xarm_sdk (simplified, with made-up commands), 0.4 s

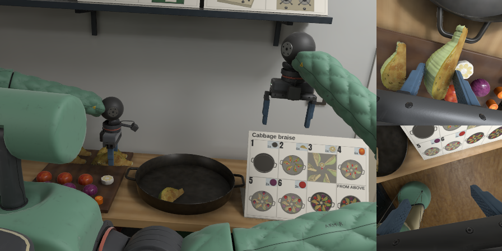R 529 -547 380, 0 0 -100, 0 -100 0, 110. L 750 39 92, 0 1 -100, -100 -6 0, 52. Camera -409 -330 705, 93 6 -36, 9 -99 5
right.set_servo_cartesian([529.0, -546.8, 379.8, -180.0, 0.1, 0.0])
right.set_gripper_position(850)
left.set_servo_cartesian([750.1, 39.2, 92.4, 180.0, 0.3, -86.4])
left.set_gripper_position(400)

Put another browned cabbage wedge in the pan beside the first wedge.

right.set_servo_cartesian([529.1, -546.8, 379.5, -180.0, 0.1, 0.0])
left.set_servo_cartesian([743.2, -65.5, 90.9, 179.9, 0.1, -87.3])
left.set_gripper_position(341)
